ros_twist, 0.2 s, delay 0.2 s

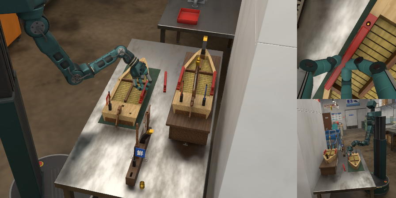R 571 38 100, 20 -12 -97, -87 44 -24, 4, tips 0 -18 152, 5 3 148, -6 3 147. Base. Camera 214 -1454 1294, 19 74 -64, 97 -23 2

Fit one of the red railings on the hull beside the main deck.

twist: {linear: {x: 0.000, y: 0.000, z: 0.000}, angular: {x: 0.00, y: 0.00, z: 0.00}}
gripper: {position: 0.013}
thumb: {thumb_x: 0.000, thumb_y: -0.056, thumb_z: 0.035}
index: {index_x: 0.059, index_y: 0.033, index_z: 0.056}
middle: {middle_x: -0.051, middle_y: 0.029, middle_z: 0.049}
cmd_vel: {linear: {x: 0.000, y: 0.000}, angular: {z: 0.00}}
